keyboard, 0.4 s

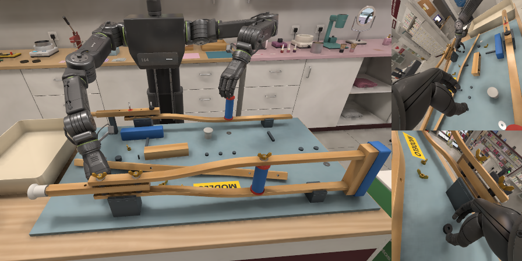R -278 508 466, 0 100 0, 56 0 -83, 32, tips 13 17 104, 20 61 105, 6 62 105, -9 34 56, -18 33 50. L 111 328 741, -1 100 0, 65 0 76, 31, tips 13 -17 105, 18 -61 105, 4 -61 106, -10 -61 103, -23 -63 92. Base. Camera 551, -1 55 83, 100 1 0

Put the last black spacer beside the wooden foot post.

R> d1 f13 q1
